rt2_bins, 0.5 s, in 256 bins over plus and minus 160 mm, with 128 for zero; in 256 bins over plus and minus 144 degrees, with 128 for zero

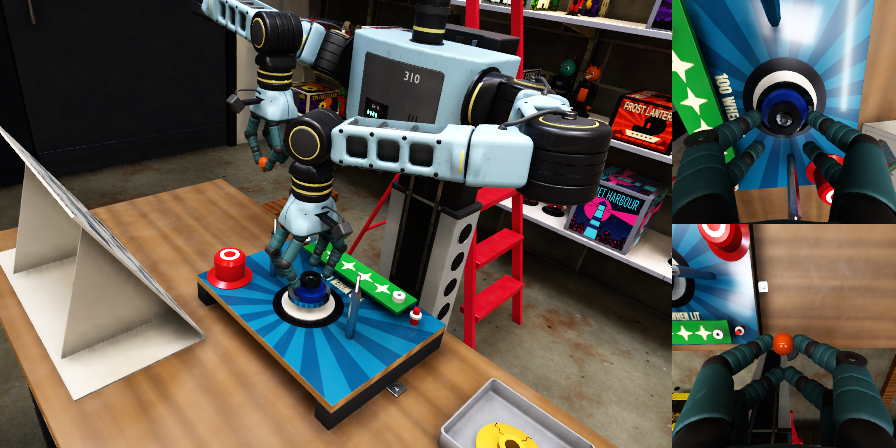R 355 -82 202, 0 0 -100, 0 -100 0, 16, tips 19 -17 131, 19 15 130, -19 6 128, -19 -6 128. L 441 129 106, 0 0 -100, 99 -12 0, 42, tips 18 29 131, 19 -29 131, -19 -29 131, -19 29 131. Base. Camera 850 576 534, -63 -60 -49, -73 68 10

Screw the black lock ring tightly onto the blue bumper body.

0 128 128 128 128 128 128 255 128 128 128 128 128 128 128 128 128 128 128 128 141 137 128 128 128 182 158 128 128 128 128 128 128 128 128 128 128 128 128 128 128 128
